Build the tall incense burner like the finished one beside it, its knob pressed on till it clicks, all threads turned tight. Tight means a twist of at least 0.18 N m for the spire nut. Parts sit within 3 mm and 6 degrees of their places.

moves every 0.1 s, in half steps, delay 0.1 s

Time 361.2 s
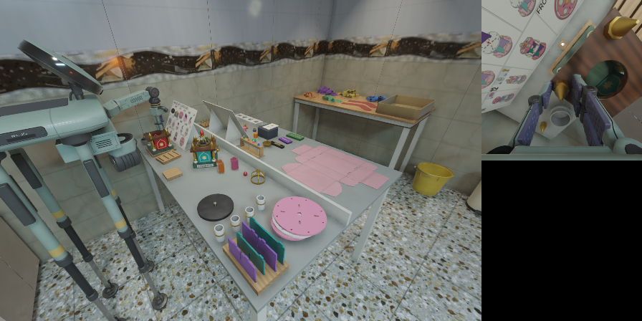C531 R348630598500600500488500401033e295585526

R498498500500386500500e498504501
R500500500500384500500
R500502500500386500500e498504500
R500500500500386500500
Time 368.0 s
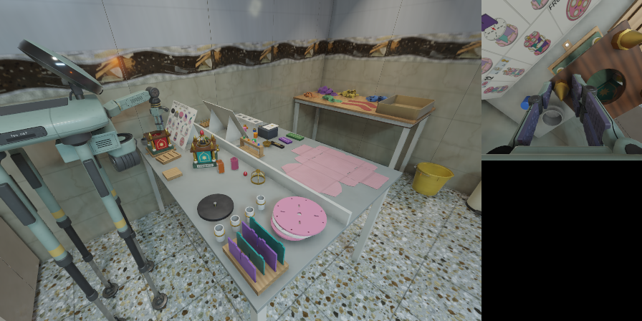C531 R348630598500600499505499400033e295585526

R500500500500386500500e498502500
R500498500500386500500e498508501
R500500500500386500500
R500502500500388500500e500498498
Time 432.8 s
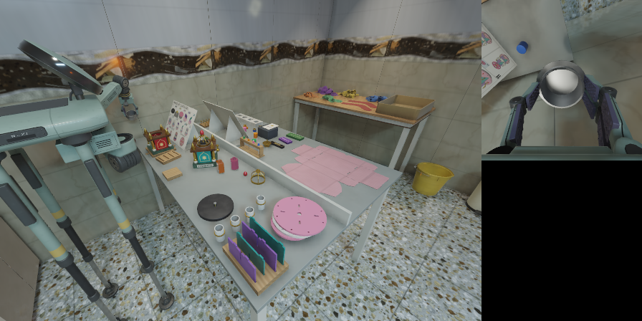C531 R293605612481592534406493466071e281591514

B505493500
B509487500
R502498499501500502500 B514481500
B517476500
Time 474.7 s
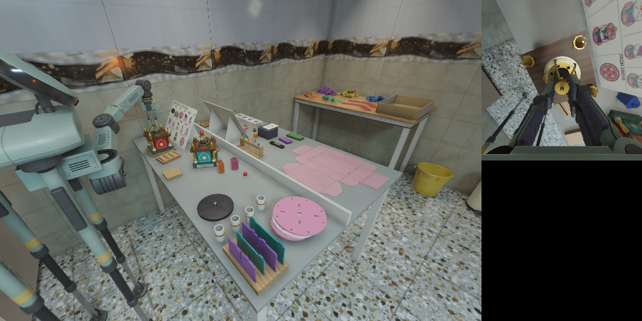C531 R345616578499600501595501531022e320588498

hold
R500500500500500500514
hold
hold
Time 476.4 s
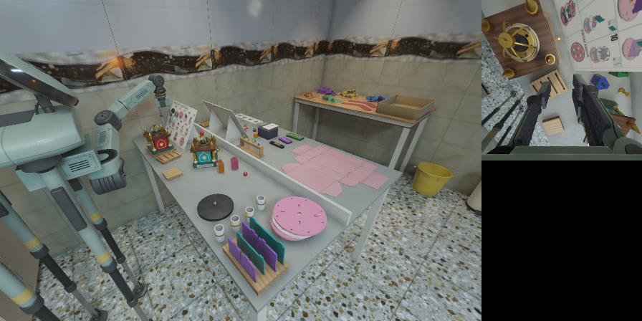C531 R377607567502600508594496533037e325584498

R611502462505498495500
R613502460505498495500e546498514
R613500460505498497500e554500514
R613500462507498498500
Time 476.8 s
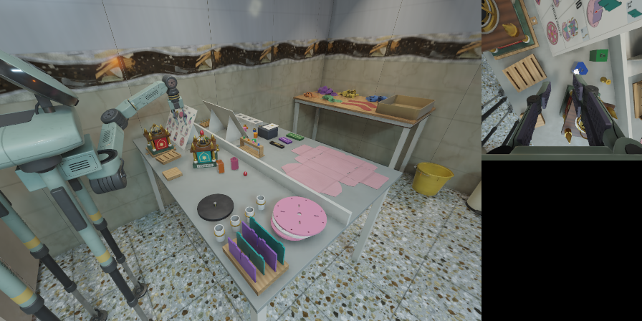C531 R401607558504599512594492534037e333583501

R613502462507498496500
R613502462507498496500
R615500461507498496500
R615500461507498496500
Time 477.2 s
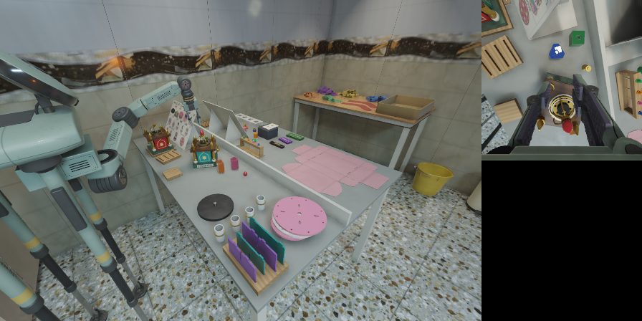C531 R426608550506598517593488535037e347581502

R613502460505498495500
R606508455
R600516447
R588530436498500500500
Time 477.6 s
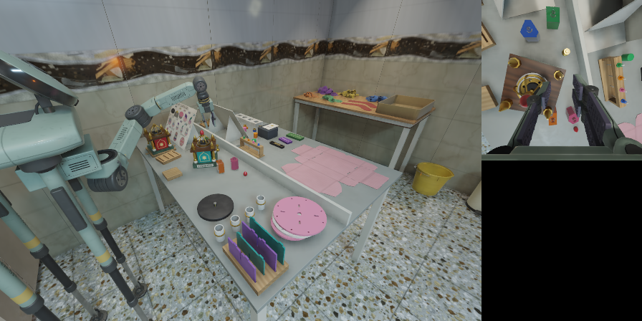C531 R450608540508597521592485536037e365580502

R576542426494500500500
R570548419491500502500
R569550414489500503500
R569550416489500503500
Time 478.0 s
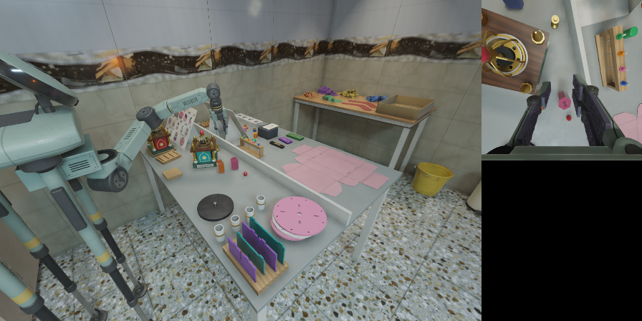C531 R468617525507598517592487537037e378583500

R566552418489500503500e569530489
R569552414489500503500e572532483
R569552414489500503500e569532478
R567554414489502503500
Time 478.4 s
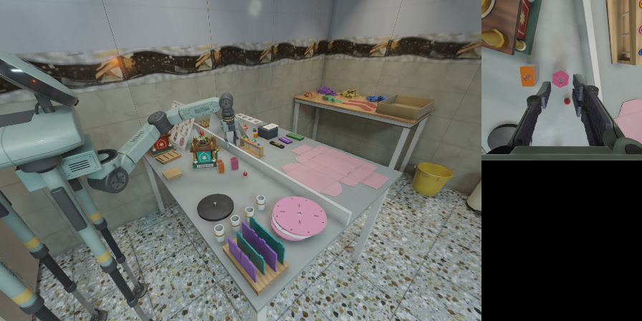C531 R482628506503600509592493538037e393588497

R563556421489502503500
R552564435491500502500
R539570452493500502500
R520562476
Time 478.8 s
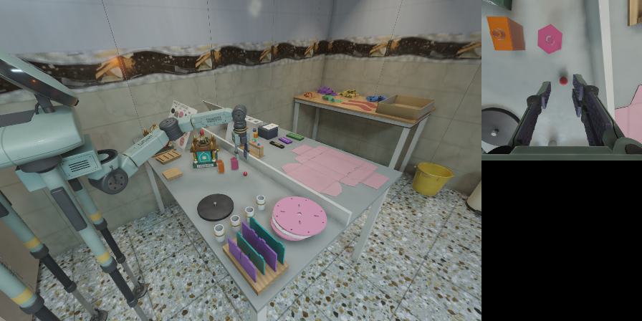C531 R496640489500600502593499538037e406596491

R506548491
R500524500
R500508500
hold
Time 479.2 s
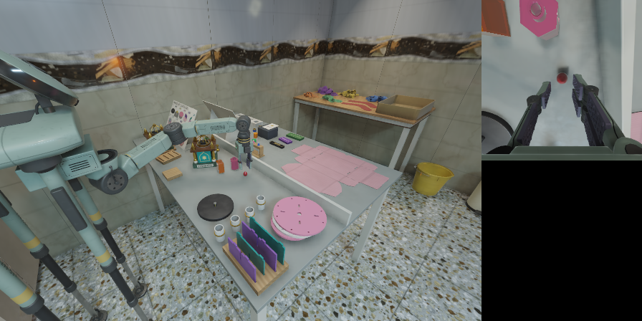C531 R498651486499600500593500537037e409601491

hold
R500530502
R500558502
R500556500
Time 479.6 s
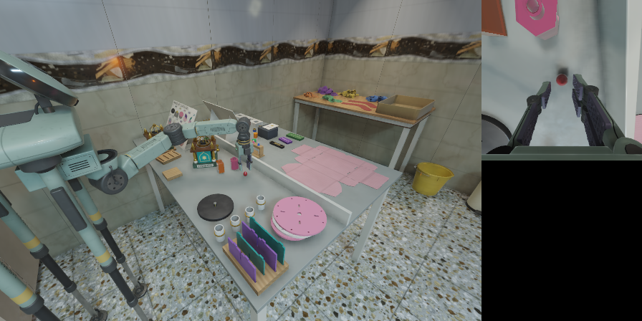C531 R498655486500600500593500537036e409602491

R500532500500500500475
R500512500
R500506500
hold
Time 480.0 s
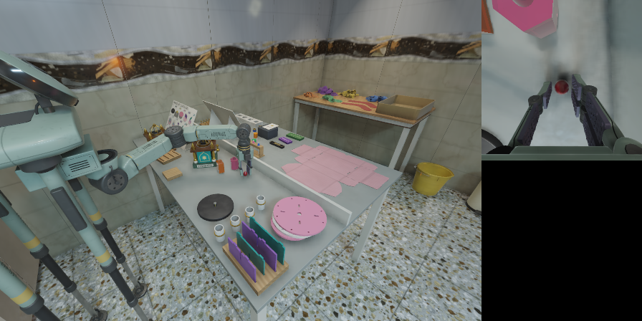C531 R498661486500600500593500538030e408606492

hold
R500500500
hold
hold
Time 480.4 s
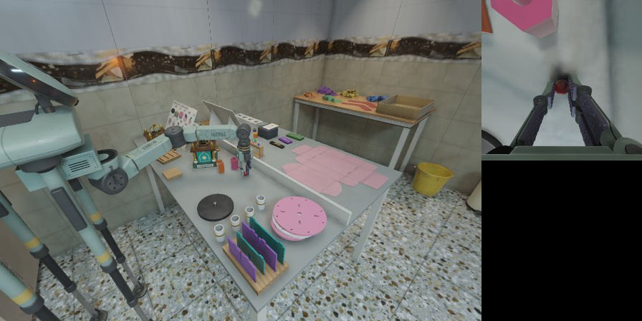C531 R498661486500600500593500537022e408606492

hold
R500448500
R497396503
R488378514502498500500
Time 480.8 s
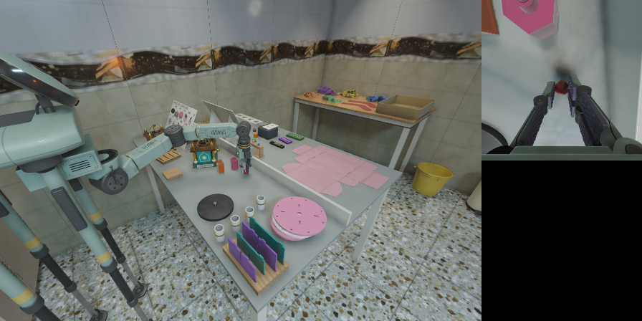C531 R498654486500600500593500538021e408604492

R476402529506496501500
R460420554510492502500
R442436574513490505500
R431444586517488506500
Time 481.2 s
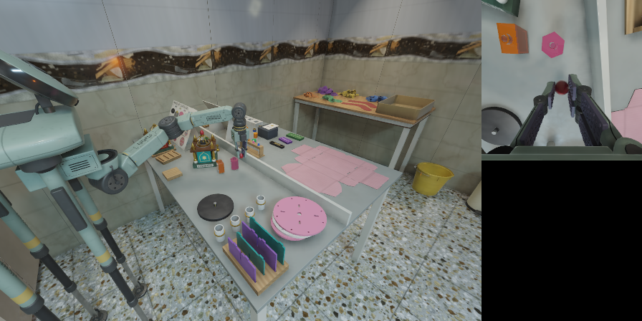C531 R491634495499600505591499542021e405592491

R430452588517488506500
R429452587517488506500
R427450593519488507500
R428450591519488505500
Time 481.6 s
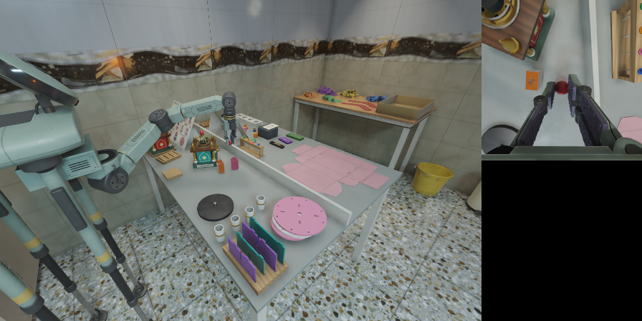C531 R476623514493598518587497549021e394584494

R428452591519488505500
R428452591520488503500e455478507
R427454587518490502500
R418460580514492503500
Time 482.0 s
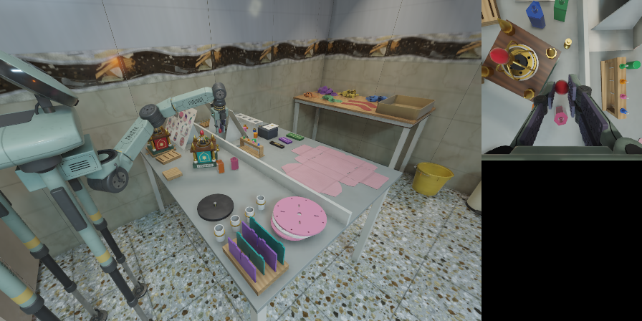C531 R461612534489595530582492556021e384578496

R410468570508496502500
R399480557500500500500
R390490544492504500500
R385496537488508499500
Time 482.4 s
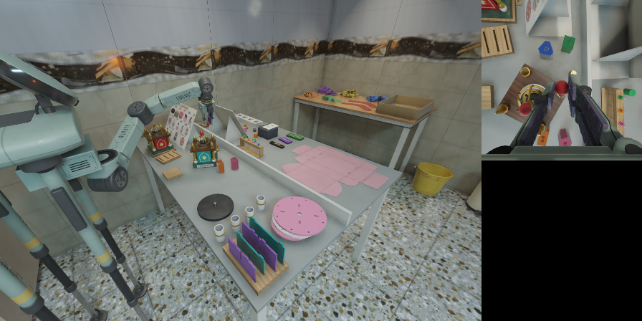C531 R440606548488593533581490557021e369575498

R382498536486508499500
R380500536486508499500
R384500535486508499500
R384498537488508499500
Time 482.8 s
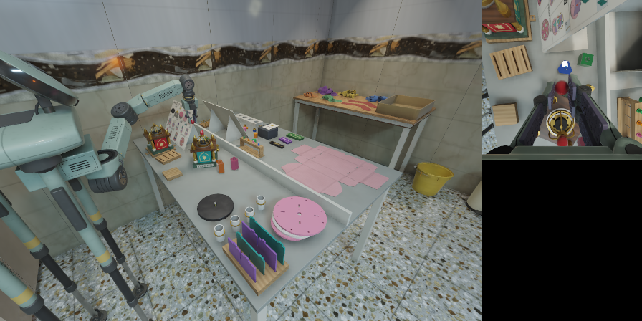C531 R414606557491597525585494552021e347575499

R384498537488508499500
R382498534488508499500
R380500536486508499500
R382498534486508497500
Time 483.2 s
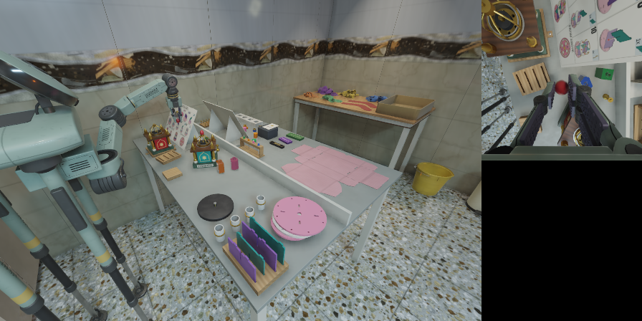C531 R389605564494599516588498547021e332578498

R382498536488508497500
R386498535488508497500
R386500535488508497500
R393504533490508498500
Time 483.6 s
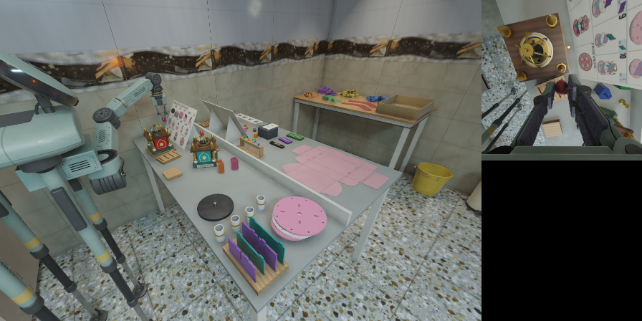C531 R363605572498600506591499542021e324580497

R406508528492506500500
R435514521494504500500
R464516512
R486510505500502502500
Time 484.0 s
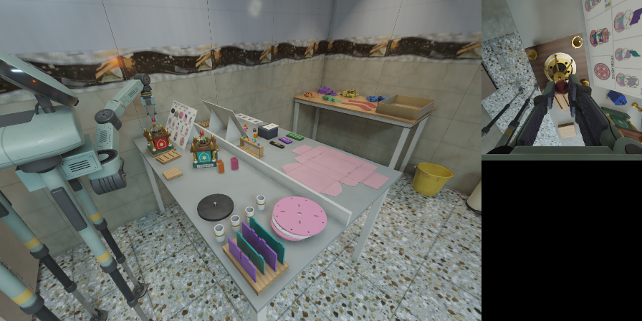C531 R346607578500600500592500539021e325582498

hold
hold
R502502500
R502506500
